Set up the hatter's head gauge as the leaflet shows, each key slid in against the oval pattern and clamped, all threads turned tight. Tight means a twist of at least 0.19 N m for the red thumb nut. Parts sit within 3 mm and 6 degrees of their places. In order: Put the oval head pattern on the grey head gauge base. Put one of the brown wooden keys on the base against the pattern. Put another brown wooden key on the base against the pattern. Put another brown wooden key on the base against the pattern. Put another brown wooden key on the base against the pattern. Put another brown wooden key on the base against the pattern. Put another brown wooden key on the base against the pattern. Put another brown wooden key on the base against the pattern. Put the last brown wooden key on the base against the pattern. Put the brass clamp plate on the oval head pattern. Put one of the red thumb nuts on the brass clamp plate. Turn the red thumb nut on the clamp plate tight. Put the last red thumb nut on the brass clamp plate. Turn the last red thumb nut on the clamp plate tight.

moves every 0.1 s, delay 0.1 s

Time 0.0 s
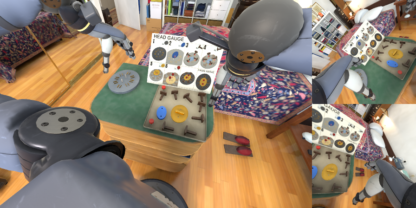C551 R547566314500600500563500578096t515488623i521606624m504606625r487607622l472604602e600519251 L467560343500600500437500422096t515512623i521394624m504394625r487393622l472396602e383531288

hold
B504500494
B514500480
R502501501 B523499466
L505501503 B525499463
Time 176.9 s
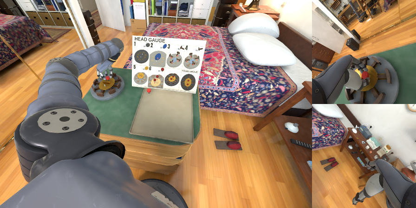C551 R618567290500600499597500524096t515488623i521606624m504606625r487607622l472604602e624528210 L420624405500600500598500519019t516470624i524437625m506436625r490460563l479461557e414565336

L500501500500548499500t500486496i499505498r500500497l500500498
L500501500500548500500r500500497l500500498
L499500500500549500500l500499498
L499500501500549499500r500499498l500499498
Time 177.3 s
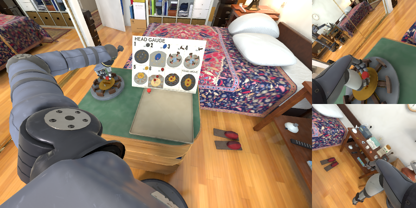C551 R618567290500600499597500524096t515488623i521606624m504606625r487607622l472604602e624528210 L420624405500600500586500448018t516470624i524438625m507436625r490460559l479460554e400556325

L499501501500548499500
L499500501500547499500e486483480
L499501501500540499500t499487496r499499499l500499499
L499501501501532499500e497489494
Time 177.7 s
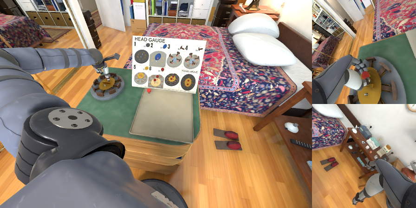C551 R618567290500600500597500524096t515488623i521606624m504606625r487607622l472604602e625528210 L420624405499600499529499404018t517470624i524437625m506437625r490459558l479459552e392546315

L500501501500529499500
L500500501500521500500t495487496i499506499r500498499
L500500501501510500500
hold
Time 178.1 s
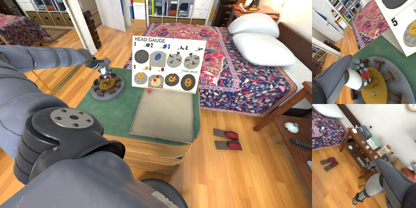C551 R618567290500600499597500524096t515488623i521606624m504606625r487607622l472604602e625528210 L420624405500600499487499401017t519469624i523437625m506437625r490458557l478458551e391543313

hold
Lt493488496
L500500501500503500500t494478492i499510497m500509496r500500501
L500500501500507500500t497465484i498517494m499515493
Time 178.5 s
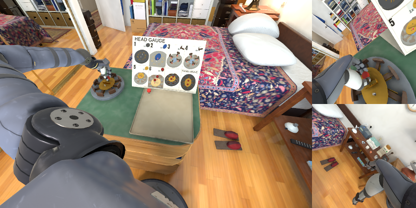C551 R618567290500600499597500524096t515488623i521606624m504606625r487607622l472604602e625528210 L420624405500600500485500401017t519470624i523437625m506437625r490457556l478458551e391542313

L500500501500509500500t497463482i498518493m499516492
L500500501500510500500t497463482m499517492r500500499
L500500501500511500500t496463482
L500500501500512500500m500517492
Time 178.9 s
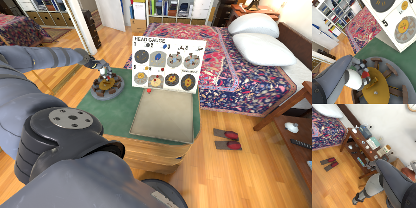C551 R618567290500600500597500524096t515488623i521606624m504606625r487607622l472604602e625528210 L420624405500600500472500404014t519468624i525440625m505438624r490457556l478458551e391543313

L499500501500512500500
L499501501500513500500
L499501502500516500500
L499500502500518500500t494465482m501518491
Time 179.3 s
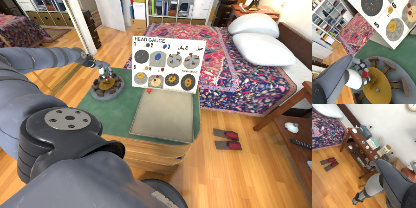C551 R618567290500600500597500524096t515488623i521606624m504606625r487607622l472604602e624528210 L420624405500600500454500411013t520467624i525440625m504438625r490457556l478458551e390545313

L500500502500518500500
L500500502500518500500
L500500502500518500500t491465482
L500500502500518500500
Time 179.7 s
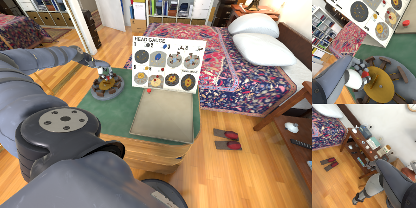C551 R618567290500600500597500524096t515488623i521606624m504606625r487607622l472604602e625528210 L420624405500600500433500426012t521466623i525440624m502439624r490457556l478458551e392548315

L500500502500518500500
L500500502500519499500
L500500502500519499500t489466482m503518491
L501500502500519500500
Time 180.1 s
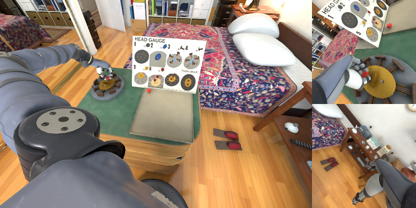C551 R618567290500600500597500524096t515488623i521606624m504606625r487607622l472604602e625528210 L420624405500600500416500446012t522466623i525440625m502440624r490457556l478458551e395552319

L501500502500519500500
L501500501500519500500m499516492
L501500500500519500500t487464482m499515493
L501500501500519500500
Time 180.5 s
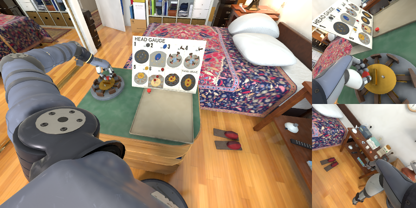C551 R618567290500600500597500524096t515488623i521606624m504606625r487607622l472604602e625528210 L420624405500600500405500470012t524467623i525440624m505439624r490457556l478458551e399556325

L501500501500519500500t486465482m500516492
L501500501499518500500
L501500500499512501500
Li495518493m501516492
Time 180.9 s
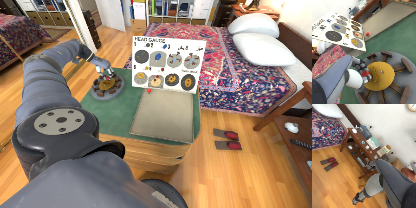C551 R618567290500600500597500524096t515488623i521606624m504606625r487607622l472604602e625528210 L420624405500600500400500494010t526465623i525439625m504440624r490457556l478458551e407560332

L501500501500502500500
hold
hold
hold
L500501501500500500500
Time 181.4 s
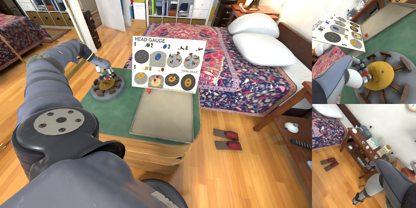C551 R618567290500600500597500524096t515488623i521606624m504606625r487607622l472604602e625528210 L420624405500600500400500495010t526464623i524438625m504440624r490457556l478458551e409561333

hold
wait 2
L501500501t492479492i498512496m501511495
Lt498497499i500502499m500502499
Lt500501500i500499500m500499500
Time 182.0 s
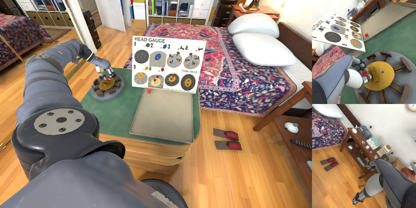C551 R618567290500600499597500524096t515488623i521606624m504606625r487607622l472604602e625528210 L420624405500600500400500495011t526465623i524438625m503440624r490457556l478458551e408560333

Lt499502500i499497500m500497500
L501499500t498503500i499497500m500496500
L501497500499501500500t496507500i500494500m500493500r500501501l500501501
L501491500t491511501i500494500m501492501r500501504l500501504
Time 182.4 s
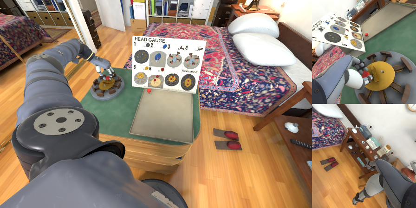C551 R618567290500600499597500524096t515488623i521606624m504606625r487607622l472604602e625528210 L420624405500600500400500495018t528468623i524435625m503437624r490457556l478458551e408560333

L503486499500498500500t489511501m502494501l500501503
L511480496500490501500t492505501m502497501r500501507l501501506
L520477493500482501500m502499500r500501505l501501504
L528482490500476500500t498498500m501499500r500501505l501501504
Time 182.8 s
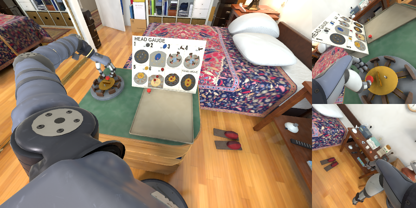C551 R618567290500600499597500524096t515488623i521606624m504606625r487607622l472604602e625528210 L423617404499600500401499486034t516479624i524430625m505430625r490459562l478460557e404557329

L534491489500471500500t499499500r500500502
L536498488500469500500
L537500488501469499500r500500501
L534500489501471499500
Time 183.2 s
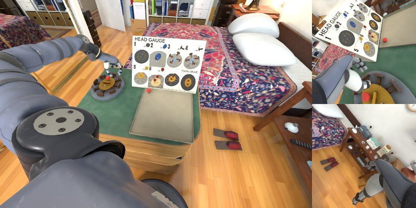C551 R618567290500600499597500524096t515488623i521606624m504606625r487607622l472604602e625528210 L438614400499600499416499445034t515478624i524429625m506429625r490459566l479461559e393550317

L532500490500473499500
L530500491500474499500
L530500491500475500500
L530500491500475500500
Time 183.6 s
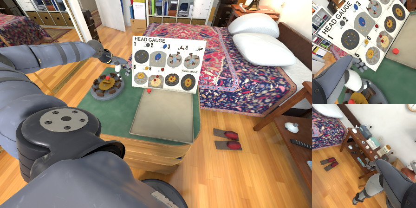C551 R618567290500600499597500524096t515488623i521606624m504606625r487607622l472604602e625528210 L452614395500600500444500417034t515478624i524429625m506429625r490460566l479461559e391546314

L532500490500472500500
L535500490500469500500
L536499490500468500500
L536500490500468500500
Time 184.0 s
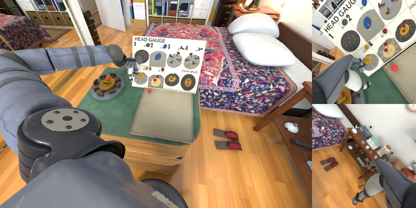C551 R618567290500600499597500524096t515488623i521606624m504606625r487607622l472604602e625528210 L466614391500600499484499401034t515478624i524429625m506429625r490460566l479461559e395550320

L537502490501468500500e537527534
L536505490500469501500e544527534
L531513491500473501500e542524528
L524524492500479501500
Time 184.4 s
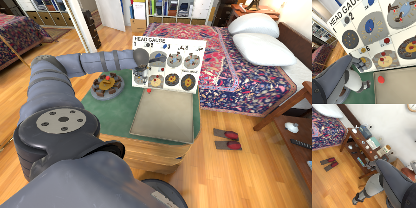C551 R618567290500600499597500524096t515488623i521606624m504606625r487607622l472604602e625528210 L482615387501600500529500404034t515478624i524429625m506429625r490460566l479461559e410562334

L514524495499487501500
L505520498499495500500
L500512500
L500506499
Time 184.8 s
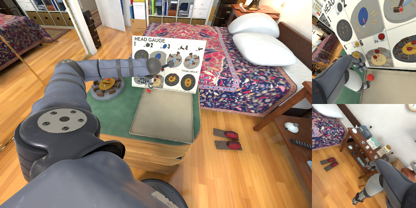C551 R618567290500600499597500524096t515488623i521606624m504606625r487607622l472604602e624528210 L487624385500600500544500410034t515478624i524429625m506429625r490460566l479461559e421569339

hold
hold
hold
hold
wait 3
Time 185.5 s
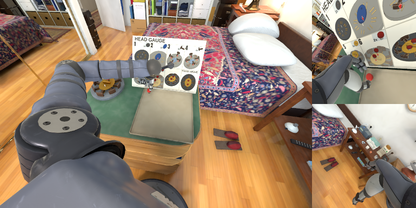C551 R618567290500600499597500524096t515488623i521606624m504606625r487607622l472604602e625528210 L487625385500600500544500410034t515478624i524429625m506429625r490460566l479461559e421569339

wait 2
L500506500
L500512500
L500514499500501500500
L500513500
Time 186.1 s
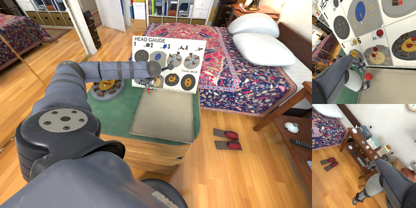C551 R618567290500600499597500524096t515488623i521606624m504606625r487607622l472604602e625528210 L487628385500600500544500410034t515478624i524429625m506429625r490460566l479461559e421570339

L500509500
L500504500
hold
hold
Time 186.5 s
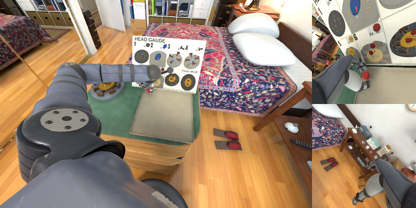C551 R618567290500600499597500524096t515488623i521606624m504606625r487607622l472604602e625528210 L487632385500600500543500410034t515478624i524429625m506429625r490460566l479461559e421571339

hold
Lt500495500i500504500m500505500
L500500500500499500500
Lt500495500i500504500m500505500
Lt500496500i500504500m500505500
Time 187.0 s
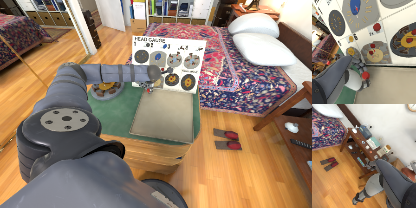C551 R618567290500600499597500524096t515488623i521606624m504606625r487607622l472604602e625528210 L487632385500600500544500410026t515474624i524433625m506433625r490460566l479461559e421571339

Lt500496500i500504500m500505500
Lt500496500i500504500m500505500
Lt500501500i500505500m500500499
Lt500497499i500501500m500502499
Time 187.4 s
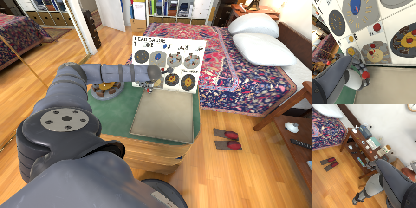C551 R618567290500600499597500524096t515488623i521606624m504606625r487607622l472604602e625528210 L487632385500600500544500410020t515472625i524437625m506437626r490460566l479461559e422571339

Lt500492498i499501499m500504498r500500498l500500499
Lt501489497i499501499r500500497l500500497
Li499503499
Lt500492498m500505499r500500497l501499497
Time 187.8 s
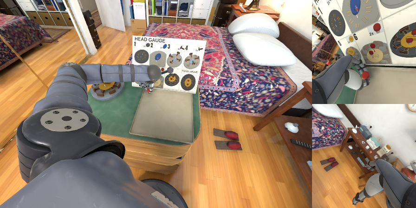C551 R618567290500600499597500524096t515488623i521606624m504606625r487607622l472604602e625528210 L487632385500600500544500410019t516470624i524436625m506437625r490460564l479461557e421571339

L500499500r500500497
L500497500m500505498r500500497l501499498
L500491500
L499483500r500500497l500500498
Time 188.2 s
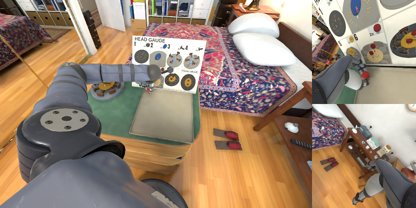C551 R618567290500600499597500524096t515488623i521606624m504606625r487607622l472604602e625528210 L487631385500600500544500410019t516470624i524437625m506437626r490460561l479460555e421571339

L497470500500499500500
L492460500500495500500
L480465502500484500500r499499498l500499499
L467477503500474501500t500491498i499504499m500505498l500499499
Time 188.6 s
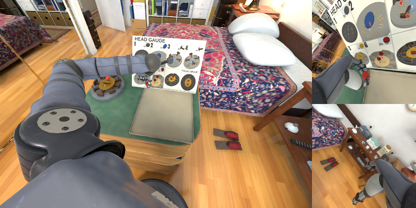C551 R618567290500600499597500524096t515488623i521606624m504606625r487607622l472604602e625528210 L485617385501600500550500413019t516470624i524437625m506437625r490460558l479460553e420568339

L462489504500470501500t500490497i499505498m500506498l500499499e494492498
L461497505499468500500t500489497r500499499l500499499
L460500505499468500500
L460500504500469501500r500499499
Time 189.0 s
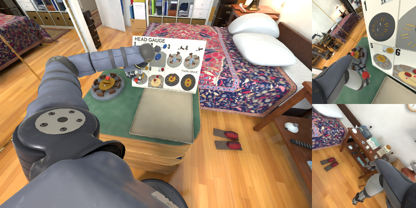C551 R618567290500600499597500524096t515488623i521606624m504606625r487607622l472604602e625528210 L468613387501600500583499445019t516470624i523437625m506437625r490458557l478458551e417565338

L460500504500469501500e493491497
L461500504500468500500e493483498
L461499504500468500500e493480498
L461499504500469501500e494483498
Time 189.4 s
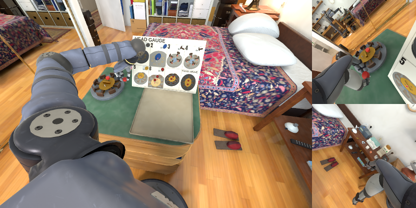C551 R618567290500600499597500524096t515488623i521606624m504606625r487607622l472604602e625528210 L450613388500600500599500490019t515470624i523437625m506437625r490458556l478458551e414560336

L461500504500469501500e496487499
L461500504500469500500e496491498
Re500499499 L461500504500469500500e497492498
L461501504500470500500e498495500
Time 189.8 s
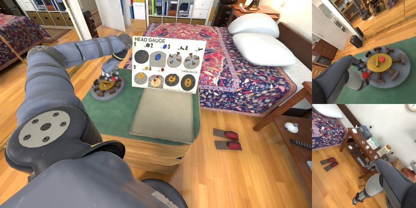C551 R618567290500600499597500524096t515488623i521606624m504606625r487607622l472604602e625528210 L433614390500600500593500537019t515470624i523437625m506437625r490458556l478458551e412555335

L465504504500473500500e500499501
L471508503500477501500e503501502
L481512502500485501500e503502503
L490513501500492500500
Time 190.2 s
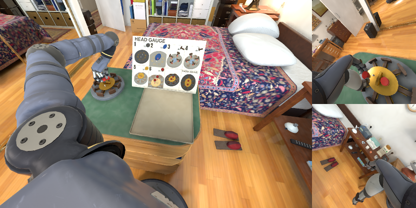C551 R618567290500600500597500524096t515488623i521606624m504606625r487607622l472604602e625528210 L419616391500600500572500569019t515470624i523437625m506437625r490458556l478458551e412554336

L497509500
L500504500
hold
hold
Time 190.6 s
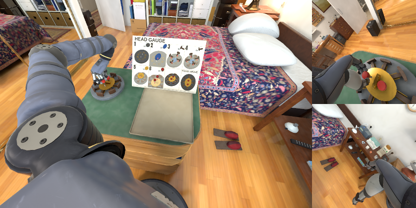C551 R618567290500600499597500524096t515488623i521606624m504606625r487607622l472604602e625528210 L418619392500600500569500572019t515470624i523437625m506437625r490458556l478458551e413554336

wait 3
L500501499500499500500
L500502500
L500503500
L500503500
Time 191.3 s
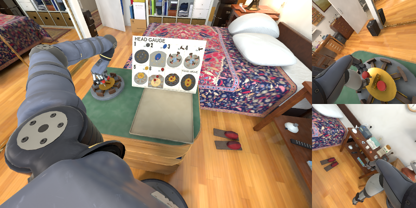C551 R618567290500600499597500524096t515488623i521606624m504606625r487607622l472604602e624528210 L418620392500600500569500573019t515470624i523437625m506437625r490458556l478458551e413555336

L500503500
L500503500
L500504500
L500504500
